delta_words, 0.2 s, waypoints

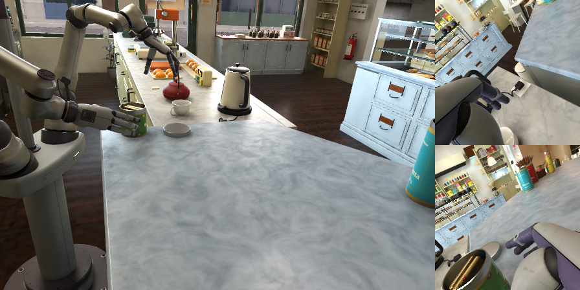R -299 399 992, 32 48 82, 93 0 -37, 106, tips 17 -12 136, 28 115 137, 5 116 138, -18 116 134. L -223 324 1380, 0 100 0, -100 0 -3, 106, tips 17 12 136, 28 -115 137, 6 -116 138, -18 -116 134. Camera 1473, 3 43 90, 100 -6 0

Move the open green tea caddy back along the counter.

R right 9 down 13 away 25 tipaway 0t500500500i500500500m500500500r500499500 L right 0t500499501i500500500m500500500r500500500
